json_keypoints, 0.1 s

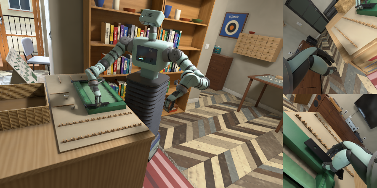R 618 -39 67, 4 0 -100, 50 87 2, 21, tips 13 22 104, 20 55 105, 6 55 105. L 521 401 163, -1 0 -100, -94 34 1, 12, tips 12 -27 104, 20 -51 105, 6 -52 105. Base. Camera 1345 621 600, -82 -40 -40, -49 86 13
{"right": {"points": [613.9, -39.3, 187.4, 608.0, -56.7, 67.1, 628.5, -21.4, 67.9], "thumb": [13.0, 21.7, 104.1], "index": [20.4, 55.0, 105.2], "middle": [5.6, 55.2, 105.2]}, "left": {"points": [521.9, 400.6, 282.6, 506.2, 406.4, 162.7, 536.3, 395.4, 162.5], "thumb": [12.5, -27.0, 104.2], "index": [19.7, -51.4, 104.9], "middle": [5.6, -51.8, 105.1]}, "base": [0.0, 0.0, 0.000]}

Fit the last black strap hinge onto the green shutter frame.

{"right": {"points": [615.0, -40.3, 184.8, 610.8, -50.7, 64.6, 623.9, -28.0, 65.0], "thumb": [14.8, 39.9, 98.4], "index": [18.8, 46.4, 103.0], "middle": [5.0, 46.3, 101.9]}, "left": {"points": [521.9, 400.5, 282.6, 506.3, 406.3, 162.7, 536.0, 395.5, 162.5], "thumb": [12.6, -27.3, 104.2], "index": [19.8, -51.5, 104.9], "middle": [5.5, -51.8, 105.2]}}
